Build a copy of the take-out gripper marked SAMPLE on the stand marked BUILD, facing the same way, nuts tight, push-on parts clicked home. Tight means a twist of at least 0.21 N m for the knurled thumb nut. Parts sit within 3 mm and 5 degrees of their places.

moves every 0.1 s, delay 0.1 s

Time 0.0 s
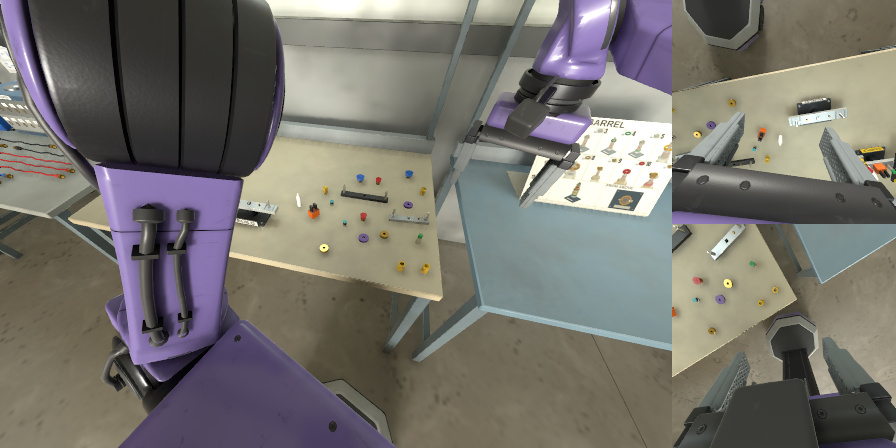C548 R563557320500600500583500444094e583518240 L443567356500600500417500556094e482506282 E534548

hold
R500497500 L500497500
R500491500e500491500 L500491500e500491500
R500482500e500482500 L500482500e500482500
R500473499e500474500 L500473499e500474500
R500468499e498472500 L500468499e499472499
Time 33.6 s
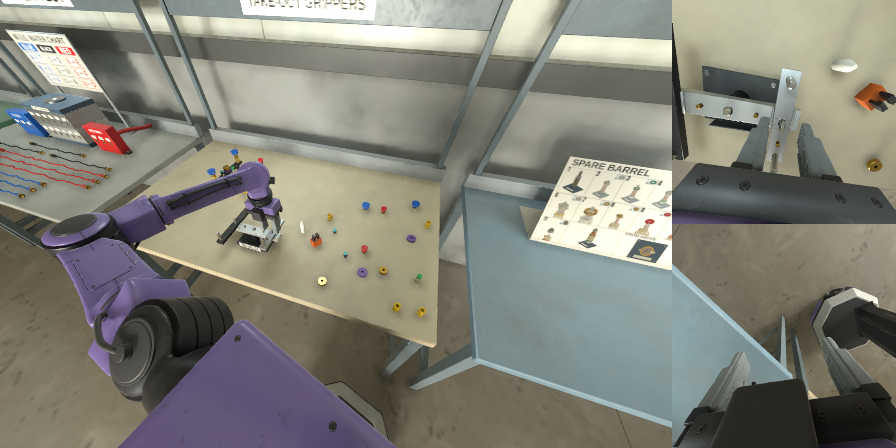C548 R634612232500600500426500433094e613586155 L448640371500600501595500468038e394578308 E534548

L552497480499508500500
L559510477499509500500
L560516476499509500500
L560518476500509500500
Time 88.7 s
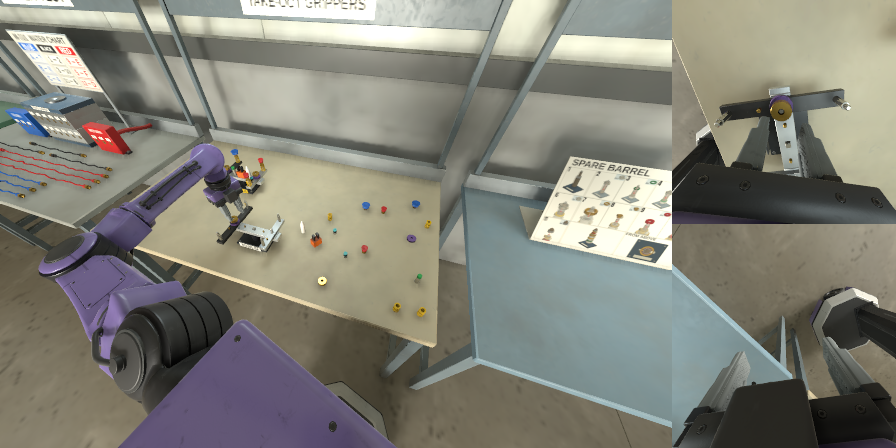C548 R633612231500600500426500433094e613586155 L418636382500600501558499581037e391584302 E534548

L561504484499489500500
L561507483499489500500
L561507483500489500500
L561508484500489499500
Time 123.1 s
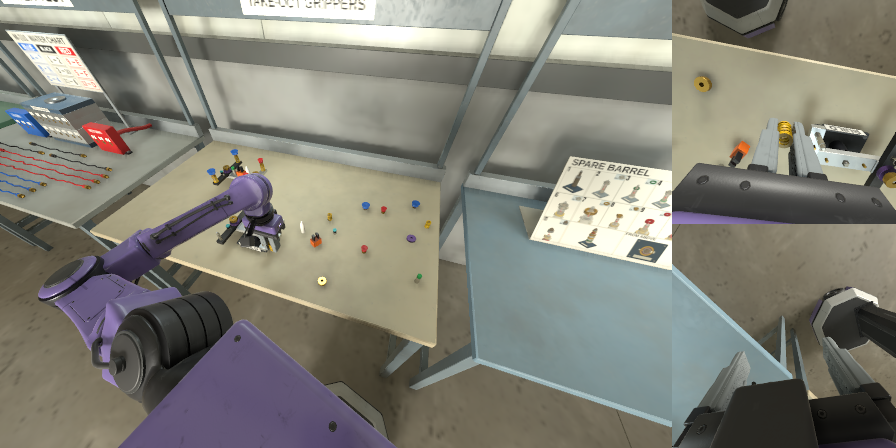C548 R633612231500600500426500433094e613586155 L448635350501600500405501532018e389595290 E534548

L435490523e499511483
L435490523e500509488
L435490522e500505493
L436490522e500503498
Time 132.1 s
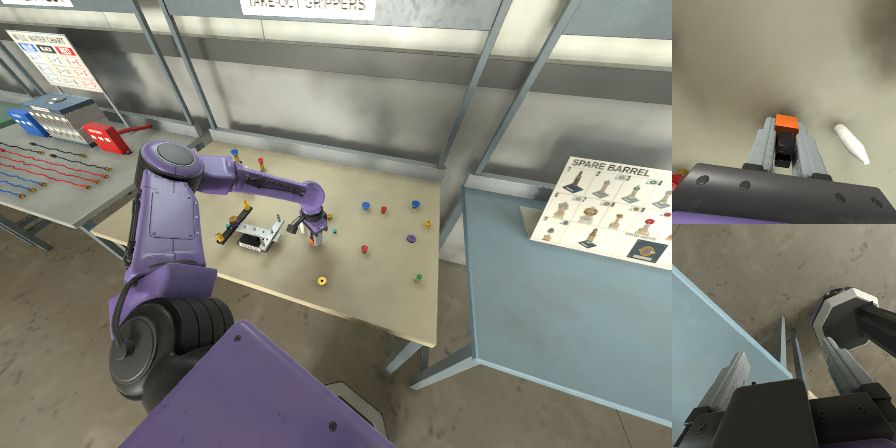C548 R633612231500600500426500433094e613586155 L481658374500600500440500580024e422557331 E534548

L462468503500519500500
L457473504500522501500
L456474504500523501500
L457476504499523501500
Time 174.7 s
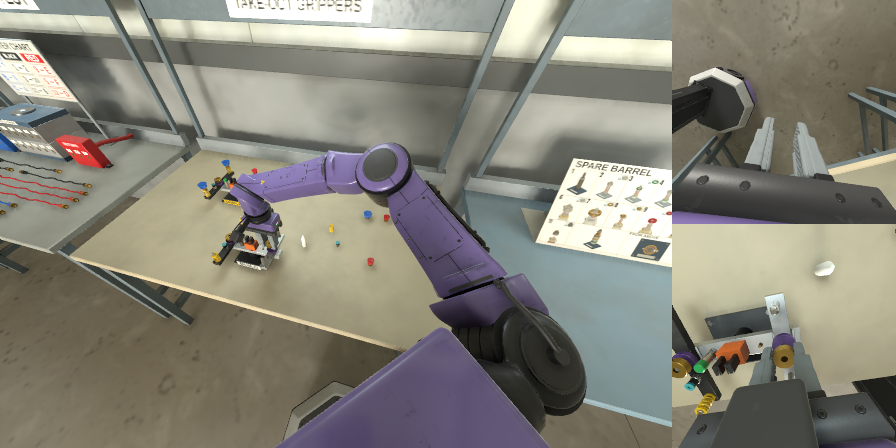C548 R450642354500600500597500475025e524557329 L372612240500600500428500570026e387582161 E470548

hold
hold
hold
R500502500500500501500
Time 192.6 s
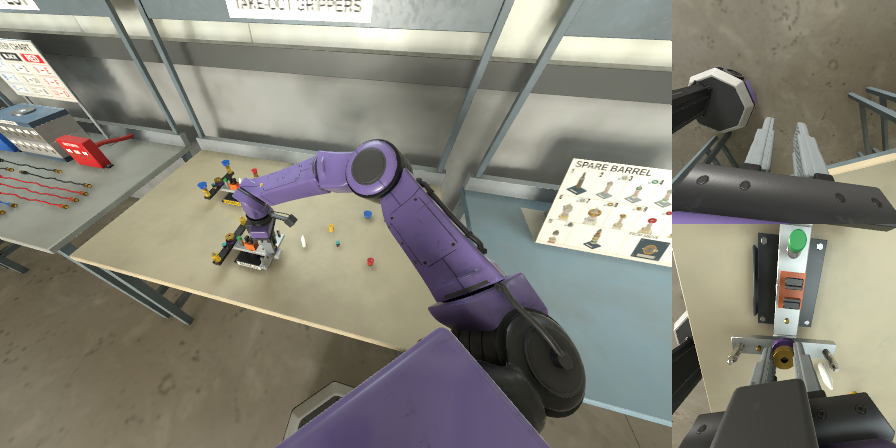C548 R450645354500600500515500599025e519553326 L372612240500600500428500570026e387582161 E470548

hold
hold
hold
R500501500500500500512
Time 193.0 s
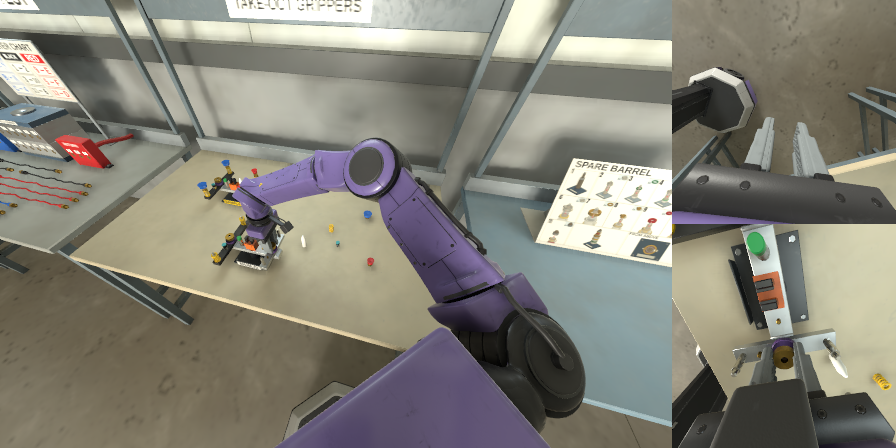C548 R450645354500600500526500597025e519552326 L372612240500600500428500570026e387582161 E470548

hold
hold
hold
R500499500500496500500
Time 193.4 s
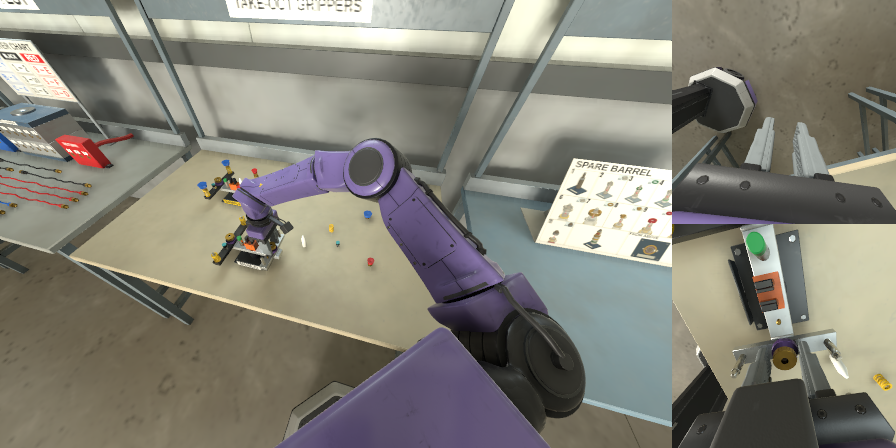C548 R450645354500600500526500596037e519552325 L372612240500600500428500570026e387582161 E470548

R500499500500478500500
R500499500500457500500
R501500500500442500500
R500500500500436500500
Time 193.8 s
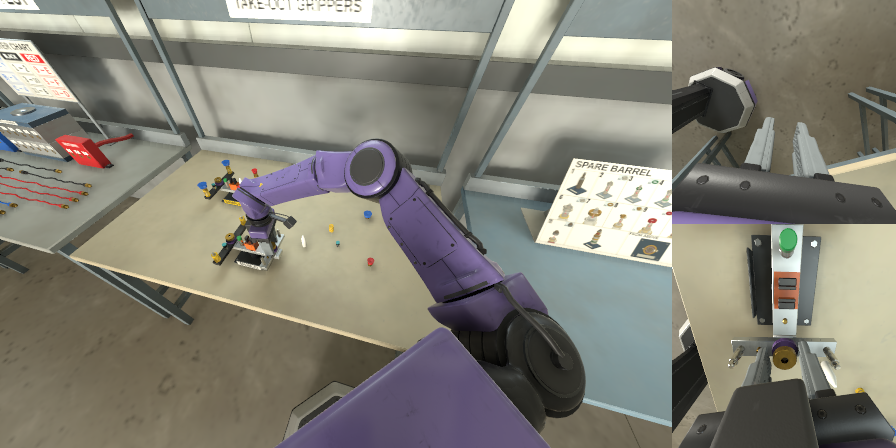C548 R450645354500600500486500599037e520553326 L372612240500600500428500570026e387582161 E470548

R501500500500435500500
R500500500500435500500
R500500500500435500500
R500500500500435500500
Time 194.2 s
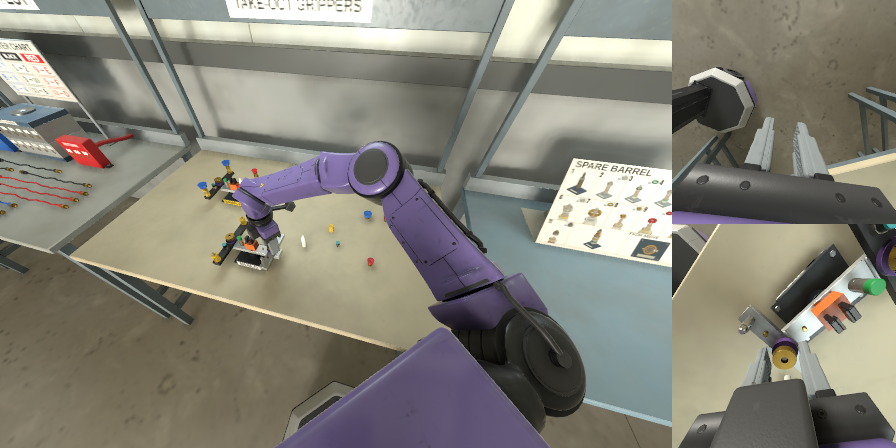C548 R450645354500600500420500560037e521555327 L372612240500600500428500570026e387582161 E470548

R500500500500435500500
R500500500500435500500e501502501
R500500500500435500500
R500500500500436500500
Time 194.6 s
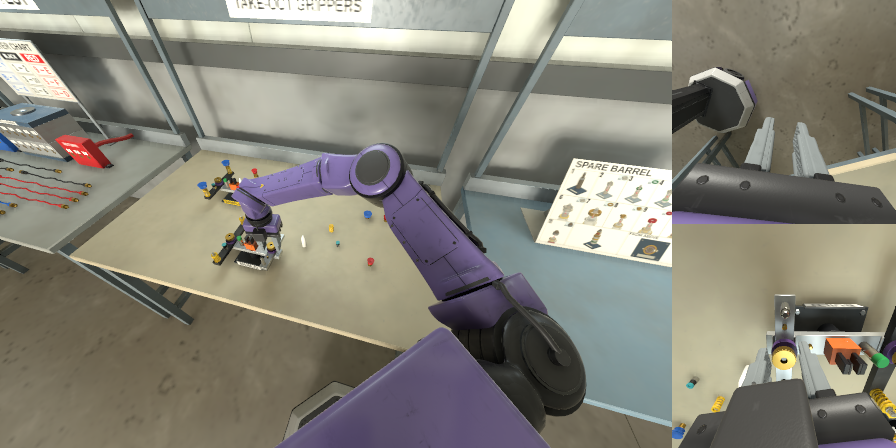C548 R450645354501600500401501486037e521556328 L372612240500600500428500570026e387582161 E470548

R500500500500436500500
R500500500500435500500
R500500500500435500500
R500500500500435500500
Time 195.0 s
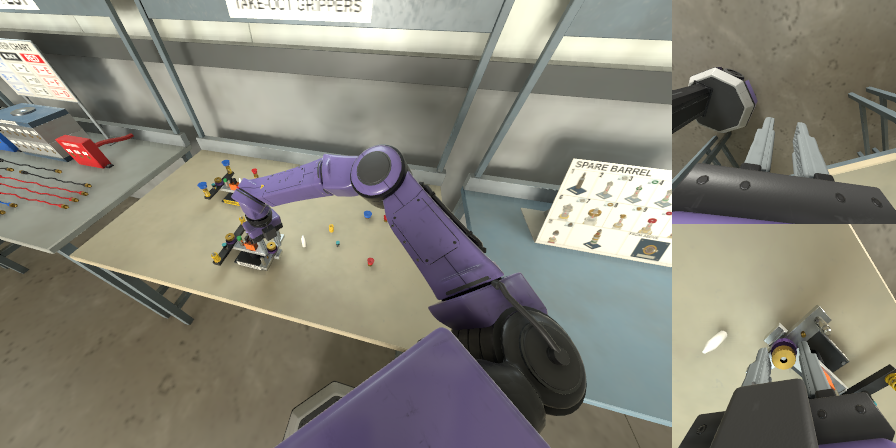C548 R450645354501600500440501420037e522557329 L372612240500600500428500570026e387582161 E470548

R500500501500435501500e502500501
R500500500500435501500
R501500500500435500500
R501499500500435500500
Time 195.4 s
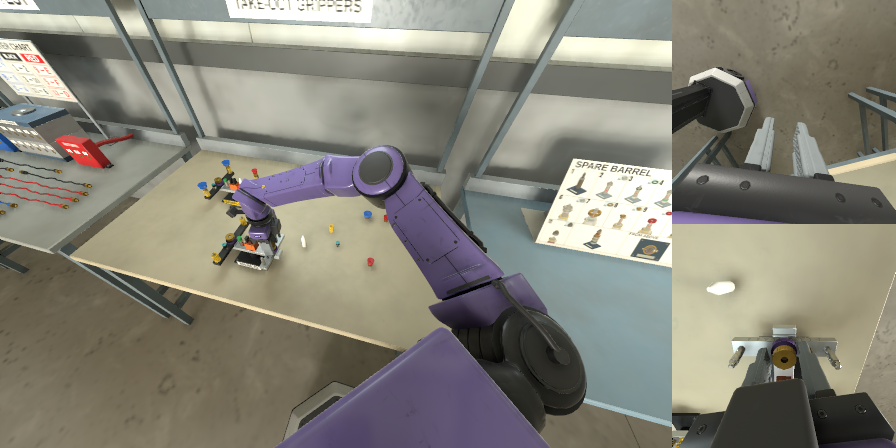C548 R450645354500600501514501401037e523558329 L372612240500600500428500570026e387582161 E470548

R500500500500435500500
R500500501500435500500
R500500500500435500500
R500500500500435500500
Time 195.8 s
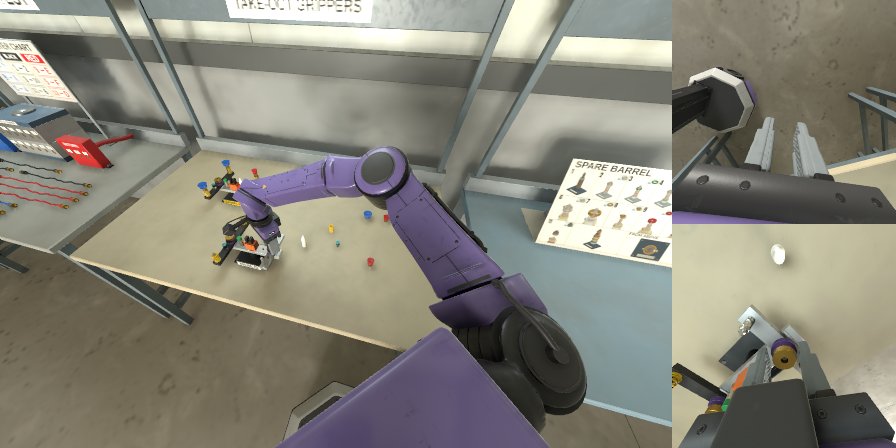C548 R450645354499600500580501440037e524559330 L372612240500600500428500570026e387582161 E470548

R500500500500435500500
R500500500500435499500
R500500500500436499500
R500500500500439500500
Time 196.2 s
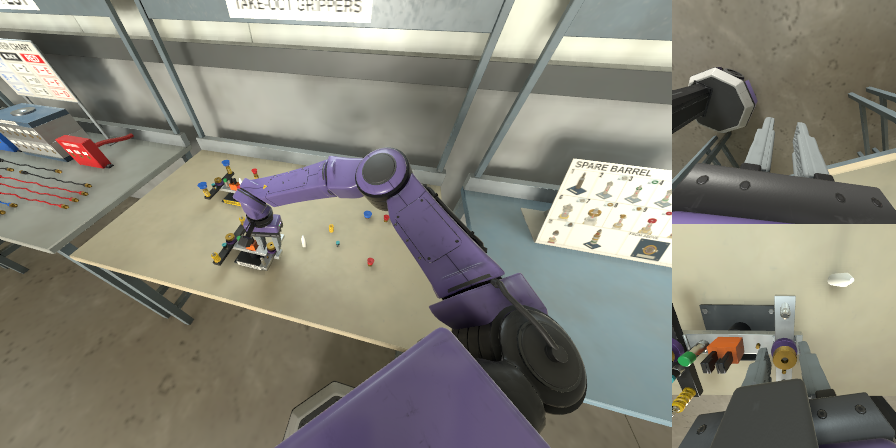C548 R450645354500600500599500514037e524560330 L372612240500600500428500570026e387582161 E470548

R500500500500457500500
hold
R501500500500493500500
R500500500500499500463
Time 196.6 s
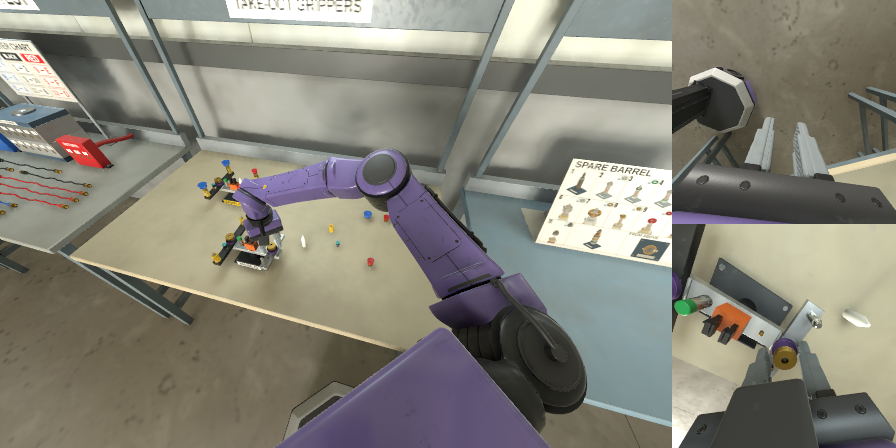C548 R450645354500600500587500550037e524560330 L372612240500600500428500570026e387582161 E470548

hold
hold
hold
R500500500500504500500
R500500500500522500500e498496498
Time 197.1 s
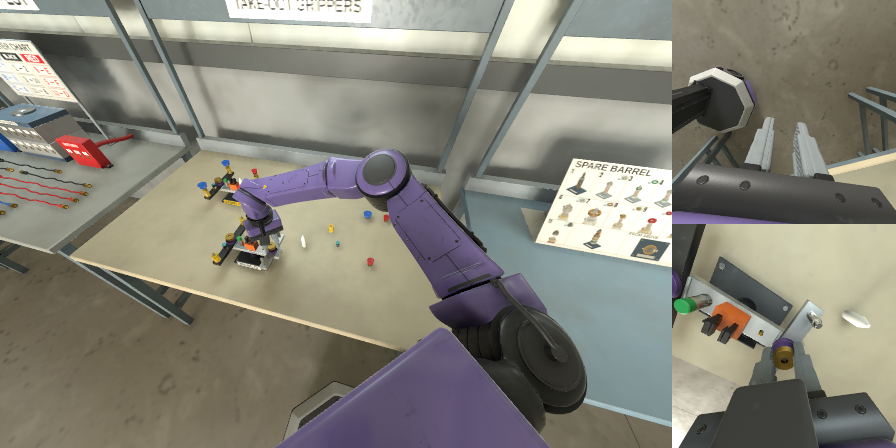C548 R450645354500600500587500550025e524560330 L372612240500600500428500570026e387582161 E470548

R500500500500542500500
R500500500500558500500
R500500500500563500500
R500500500500565500500
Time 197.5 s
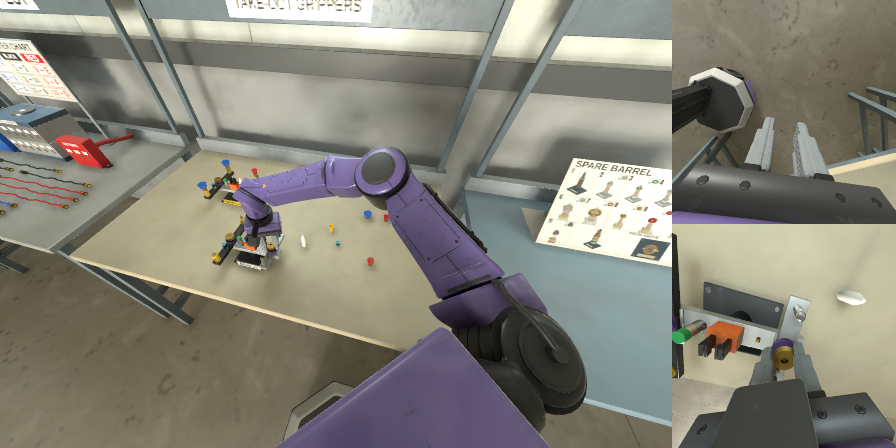C548 R450645355500600500600500502025e524559330 L372612240500600500428500570026e387582162 E470548

R500500500500565500500
R500500500500565500500
R500500500500565500500
R499500500500565500500
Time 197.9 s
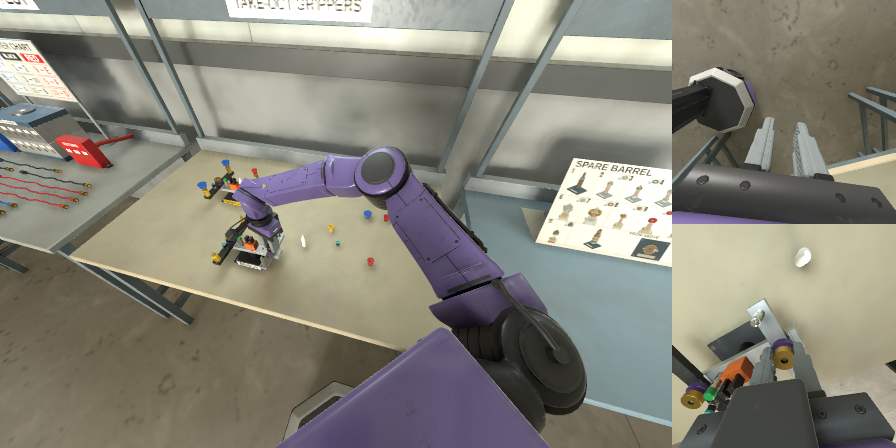C548 R450645354500600500572500431025e524559329 L372612240500600500428500570026e387582162 E470548

R499500500500565500500e497497498
R499500500500565500500
R499500500500565500500
R499500500500565500500
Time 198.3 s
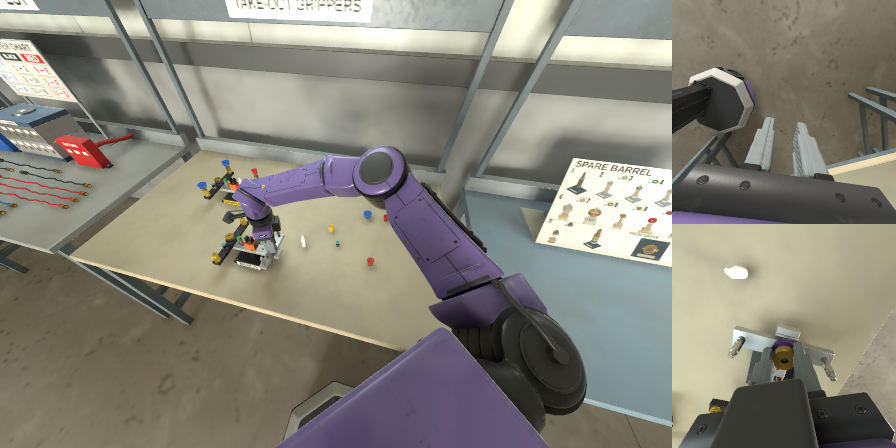C548 R450645354500600500502500400025e523558329 L372612240500600500428500570026e387582161 E470548

R499500500500565500500
R500500500500565500500e497496498
R500500500500565500500
R500500500500565500500
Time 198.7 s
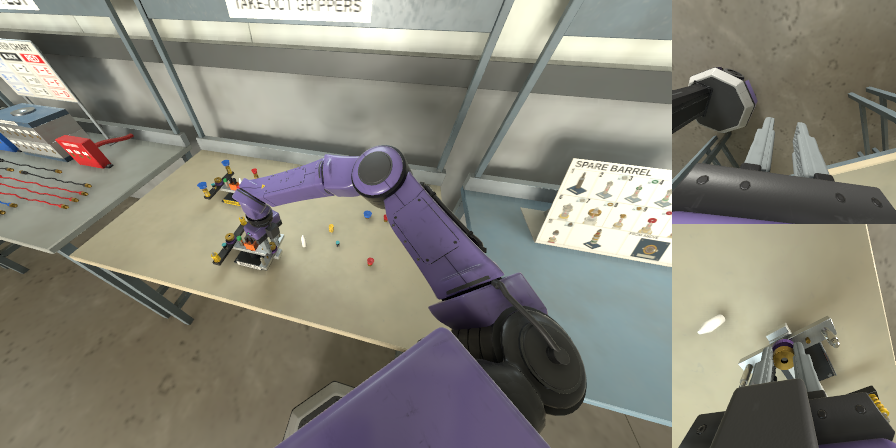C548 R450646354500600500431500428025e522557328 L372612240500600500428500570026e387582161 E470548

R500500500500565500500
R500500500500565500500
R500500500500565500500
R500500500500565500500
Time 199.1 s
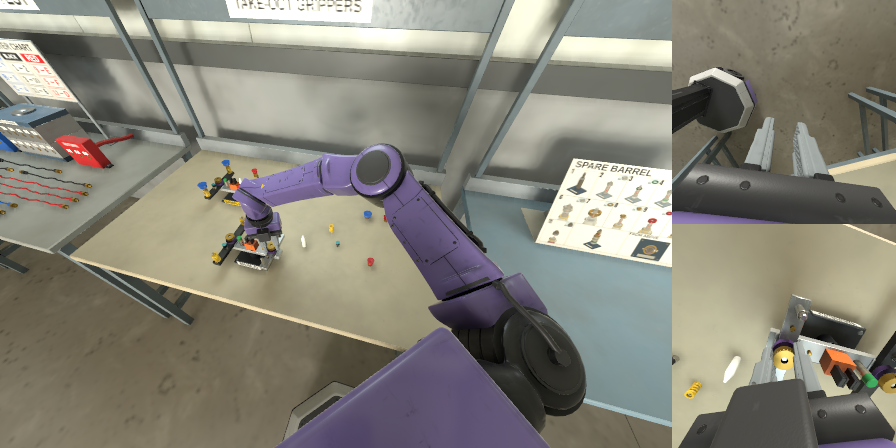C548 R450646354500600500400500498025e522556328 L372612240500600500428500570026e387582161 E470548

R500500500500565500500e496495497
R500500500500565500500
R500500500500566500500
R500500500500566500500
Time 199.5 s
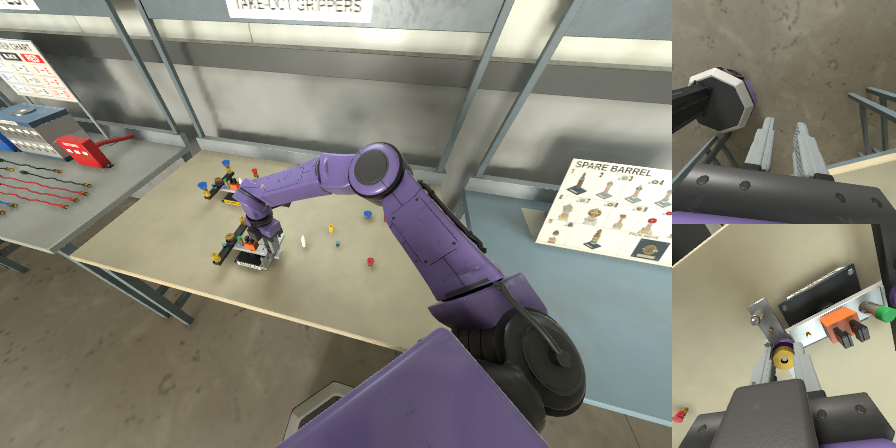C548 R450646354500600500428500569025e521555327 L372612240500600500428500570026e387582161 E470548

R500500500500565500500
R500500500500565500500
R500500500500561500500
R500500500500543500500
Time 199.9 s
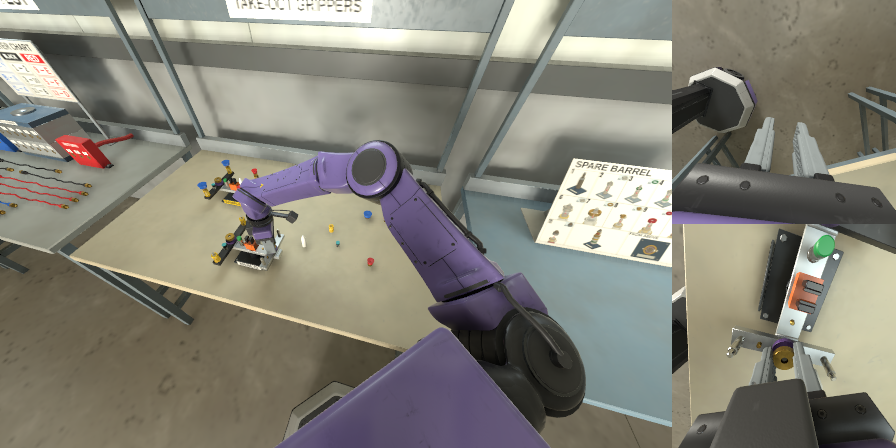C548 R450646354500600500498500600025e520554326 L372612240500600500428500570026e387582161 E470548

R500500500500522500500
hold
hold
hold
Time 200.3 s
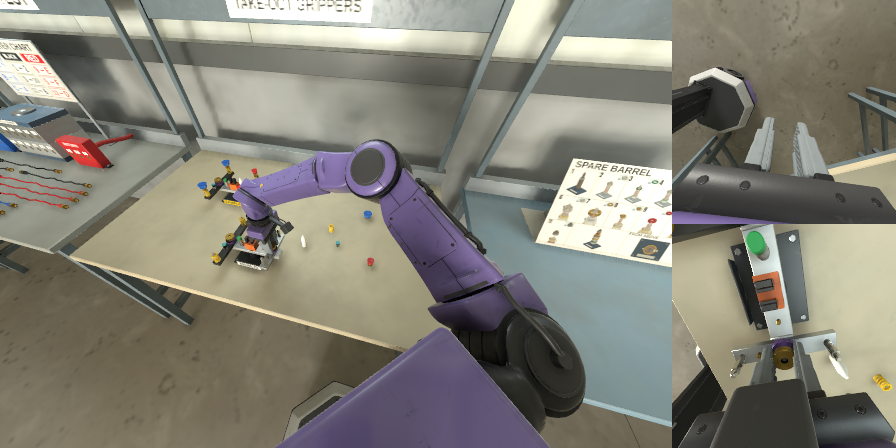C548 R450646354500600500526500596025e520553326 L372612240500600500428500570026e387582161 E470548

R500500500500500500512
hold
hold
hold
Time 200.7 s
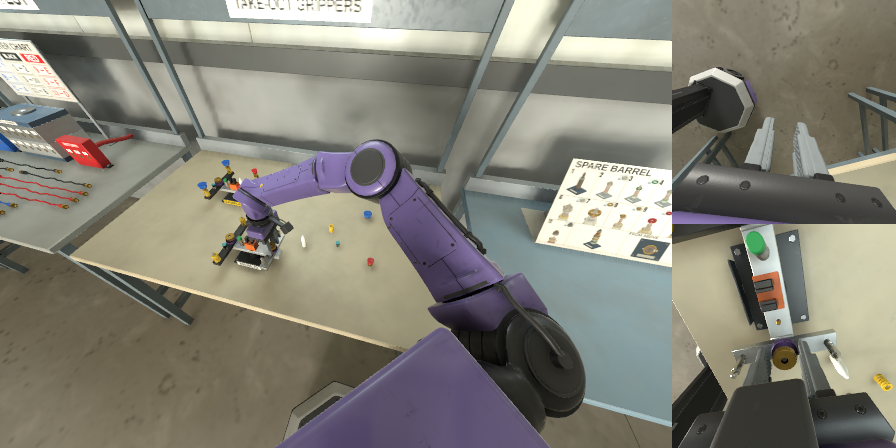C548 R450646354500600500526500596037e520553326 L372612240500600500428500570026e387582161 E470548

R500500500500497500500
R500500500500478500500
R500500500500457500500e500501500
R501500500500442500500
R501500500500437500500
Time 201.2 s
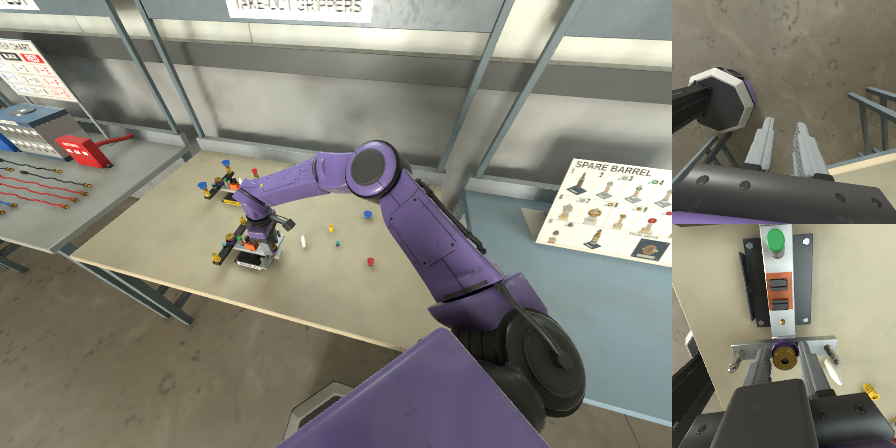C548 R450646354500600500496500600037e520554326 L372612240500600500428500570026e387582161 E470548

R501500500500436500500
R500500500500435500500
R500500500500435500500
R500500500500435500500
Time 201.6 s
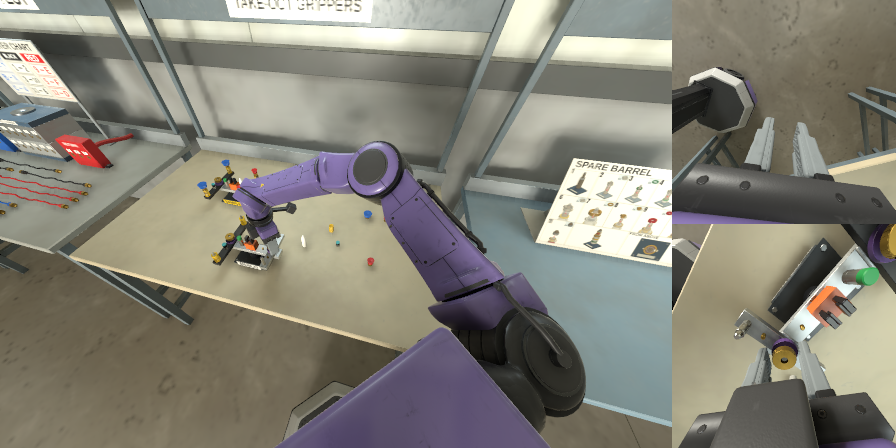C548 R450646354500600500427500568037e521555327 L372612240500600500428500570026e387582161 E470548

R500500500500435500500
R500500500500435500500
R500500500500435500500
R501500500500435500500e501501501
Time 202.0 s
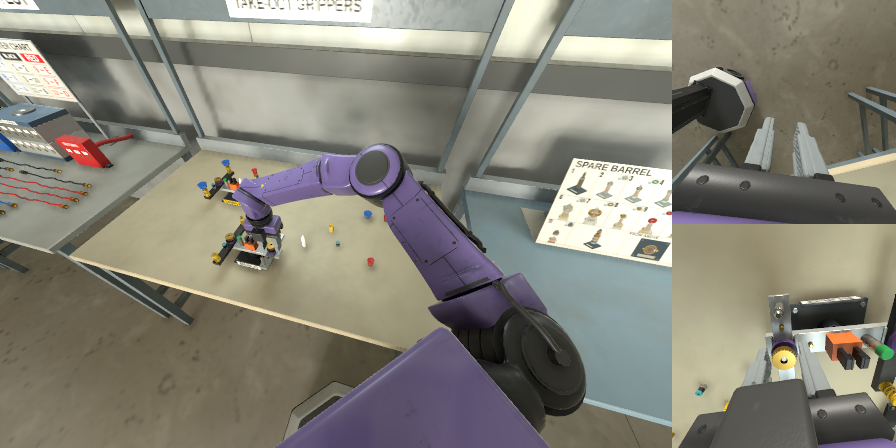C548 R450646354500600500400500496037e522557328 L372612240500600500428500570026e387582161 E470548

R500500500500435500500
R500499500500435500500
R500500500500435500500
R500500500500435501500
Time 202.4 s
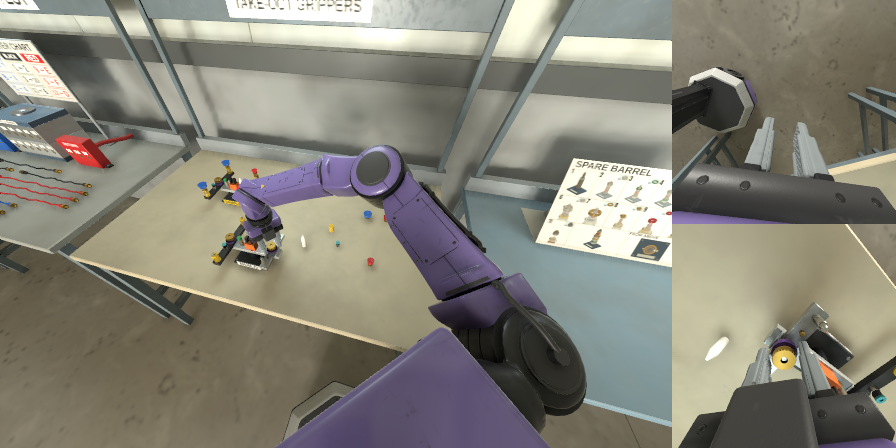C548 R450646354501600500432501427037e522558329 L372612240500600500428500570026e387582161 E470548

R500500500500435501500
R500500500500435500500
R500500500500436500500
R500500500500436500500e500500500
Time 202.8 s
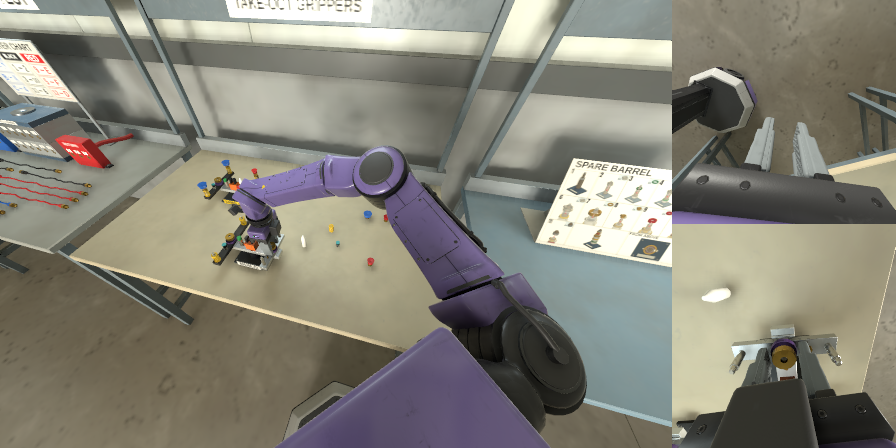C548 R450646354500600500504500400037e523559329 L372612240500600500428500570026e387582161 E470548

R500500500500435500500
R500499500500435500500
R501500500500435500500
R501500500500435500500
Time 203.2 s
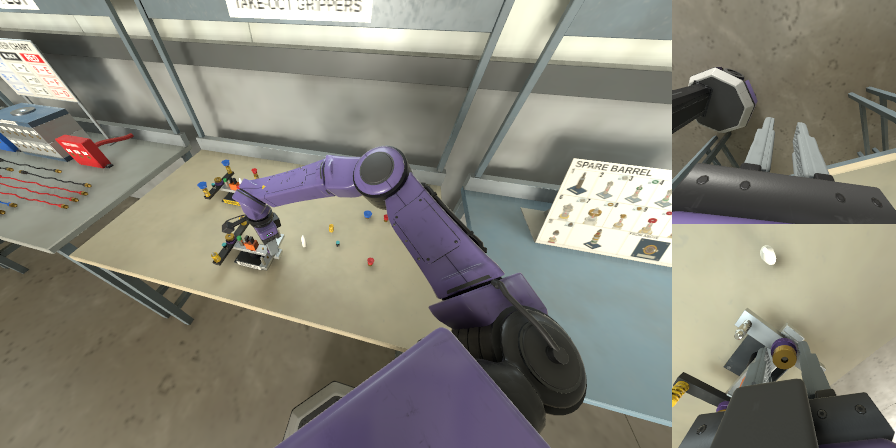C548 R450645354500600501573501432037e524559330 L372612240500600500428500570026e387582161 E470548

R500500500500435500500
R500500500500435500500
R500500500500435500500
R500500500500439500500
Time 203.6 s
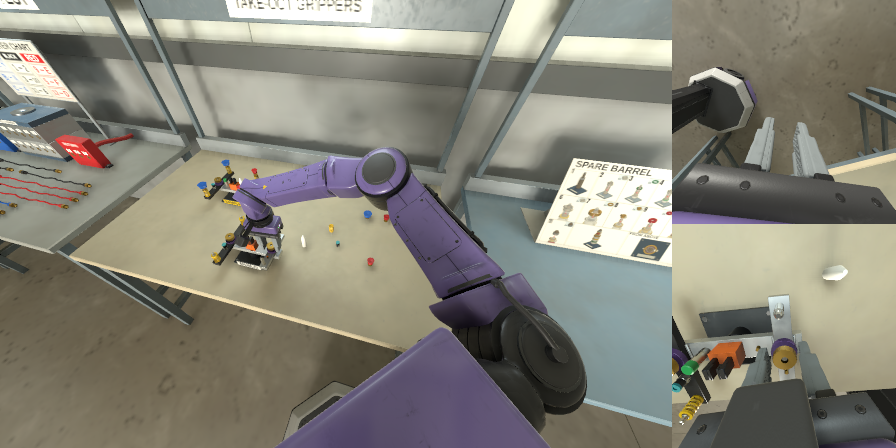C548 R450646354499600500600501504037e524560330 L372612240500600500428500570026e387582161 E470548

R500500500500457500500
R500500500500478500500
hold
R500500500500499500463
